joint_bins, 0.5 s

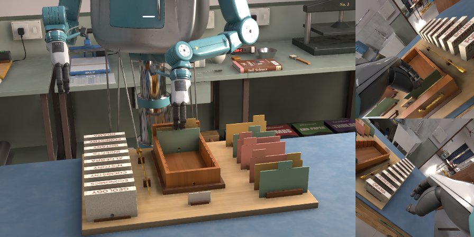R joints 11 12 -23 111 17 -78 -1, 422 -111 242, 0 0 -100, 87 49 0, 25, tips 15 27 125, 21 66 125, 4 67 125. L joints -12 20 -29 110 -22 -70 66, 328 212 119, 2 -3 -100, -89 -45 0, 0, tips 16 -40 124, 22 -54 125, 4 -53 124. Torso joints 580. Base. Camera 1687 702 690, -88 -32 -36, -33 94 -3

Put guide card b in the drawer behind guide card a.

128 128 128 129 128 127 128 67 128 128 128 128 128 128 128 128 128 129 132 128 141 133 117 125 14 129 133 129 129 121 130 128 124 128 127 128 128 128
